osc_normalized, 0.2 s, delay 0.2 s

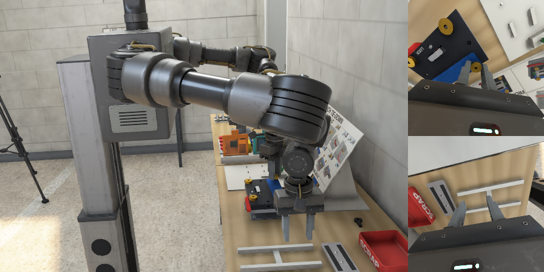R 440 -278 96, 1 0 -100, -100 -3 -1, 46. L 453 92 91, 0 0 -100, 74 68 0, 24. Base. Camera 232 -1069 637, -1 95 -32, 100 -1 -6

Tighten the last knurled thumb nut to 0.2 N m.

[0.000, 0.000, 0.000, 0.000, 0.000, 0.000, 0.16, 0.000, 0.000, 0.000, 0.000, 0.000, -0.124, 1.00, 0.000, 0.000, 0.000]
